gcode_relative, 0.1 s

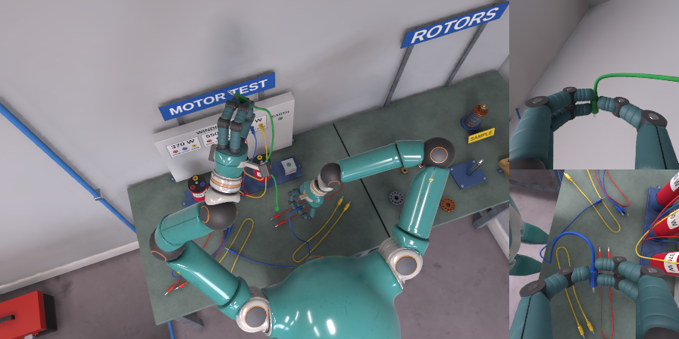R 358 -15 209, -2 46 -89, 97 23 10, 5, tips 0 -13 129, 12 9 130, -12 10 130. L 348 120 949, 57 -46 69, 52 -44 -73, 4, tips 0 12 130, 12 -7 130, -12 -10 131. Base. Camera -72 202 1548, 42 -9 -90, -30 -95 -5

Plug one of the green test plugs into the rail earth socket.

T1 G91 G1 X2.7 Y-11.3 Z-13.2 A-4.2 B-1.2 C0.2 S0.0
T2 G91 G1 X0.0 Y0.0 Z0.0 A0.0 B0.0 C0.0 S0.0
